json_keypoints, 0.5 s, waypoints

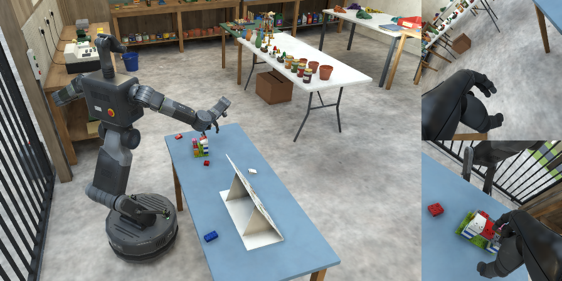R 386 -394 141, 3 -4 -100, -64 77 -5, 47, tips 15 4 123, 15 89 124, 6 44 74, -10 41 63, -22 40 58. L 362 339 172, 0 0 -100, -91 42 0, 41, tips 15 -19 124, 24 -74 125, 6 -75 125, -10 -40 66, -21 -39 60. Base. Camera -1116 -1297 1260, 71 43 -56, 50 -87 -3
{"right": {"points": [383.1, -388.8, 261.3, 407.8, -419.6, 143.1, 365.1, -367.8, 139.8], "thumb": [15.1, 4.3, 123.4], "index": [14.8, 89.1, 124.1], "middle": [6.2, 43.8, 73.6], "ring": [-10.4, 40.6, 63.2], "little": [-22.0, 39.9, 57.5]}, "left": {"points": [362.4, 339.0, 292.0, 334.9, 351.6, 172.0, 389.7, 325.9, 172.0], "thumb": [15.2, -18.9, 123.9], "index": [23.6, -74.2, 125.1], "middle": [5.9, -74.6, 125.3], "ring": [-9.8, -40.3, 66.3], "little": [-21.4, -39.0, 59.5]}, "base": [0.0, 0.0, 0.000]}

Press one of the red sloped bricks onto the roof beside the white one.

{"right": {"points": [384.3, -390.9, 260.9, 409.6, -422.1, 142.9, 366.6, -370.2, 139.3], "thumb": [15.2, 4.6, 122.7], "middle": [6.2, 43.8, 74.1], "ring": [-10.3, 40.6, 66.6], "little": [-21.4, 38.8, 59.6]}, "left": {"points": [362.3, 339.1, 292.0, 334.5, 351.7, 172.0, 389.7, 325.8, 172.0], "thumb": [15.3, -18.9, 123.9], "index": [24.0, -74.9, 125.3], "middle": [6.3, -74.8, 125.4], "ring": [-10.2, -40.4, 65.6], "little": [-20.8, -39.1, 59.7]}, "base": [0.2, 0.1, 0.000]}
